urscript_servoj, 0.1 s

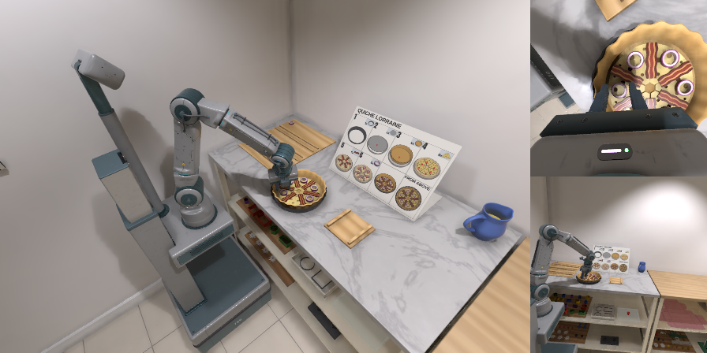R joints 27 10 -20 118 24 60 -121, 378 -227 49, 15 26 -95, 88 -48 1, 36. Torso joints 376. Base. Camera -109 -882 820, 40 64 -65, 80 -60 -10
servoj([0.4777, 0.1806, -0.3426, 2.0525, 0.4104, 1.0507, -2.1154])
rq_move(170)
set_torso([0.376])
set_base([0.000, 0.000, 0.0000])

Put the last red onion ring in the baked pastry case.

servoj([0.4289, 0.1415, -0.3239, 2.0191, 0.3937, 1.0842, -1.9869])
rq_move(152)
set_base([0.000, 0.000, 0.0003])
